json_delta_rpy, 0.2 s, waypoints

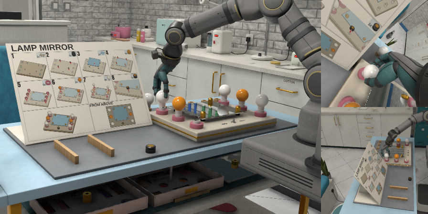R 544 193 944, -26 4 -96, 95 -14 -27, 35, tips 13 15 104, 20 62 105, 6 63 105. Base. Camera -549 951 1234, 80 -55 -24, -56 -83 4

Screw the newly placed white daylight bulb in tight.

{"arm": {"position": {"x": -0.5, "y": -1.8, "z": 0.4}, "rotation": {"roll": -0.3, "pitch": -0.6, "yaw": -38.5}, "grip": 0.25, "thumb": {"thumb_x": 1.7, "thumb_y": 17.5, "thumb_z": -3.8}, "index": {"index_x": -1.3, "index_y": -8.6, "index_z": -1.8}, "middle": {"middle_x": -0.4, "middle_y": -10.4, "middle_z": -2.9}}}
